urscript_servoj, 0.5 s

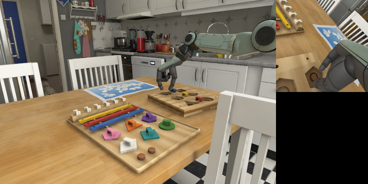R joints 40 15 78 24 -65 -44, 576 -298 70, 0 0 -100, 100 -2 0, 13, tips 19 34 149, 21 78 151, 8 53 87, -13 49 78. Torso joints 745. Camera 376 633 321, 34 -90 -28, -94 -35 -2
servoj([0.6994, 0.2686, 1.3595, 0.4253, -1.1317, -0.7626])
rq_move(227)
set_thumb([0.019, 0.034, 0.149])
set_index([0.021, 0.078, 0.151])
set_middle([0.008, 0.053, 0.087])
set_ring([-0.013, 0.049, 0.078])
set_torso([0.745])

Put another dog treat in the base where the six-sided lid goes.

servoj([0.6957, 0.2655, 1.3910, 0.4176, -1.1579, -0.7456])
rq_move(228)
set_thumb([0.020, 0.034, 0.149])
set_index([0.021, 0.079, 0.150])
set_middle([0.008, 0.053, 0.089])
set_ring([-0.013, 0.049, 0.079])
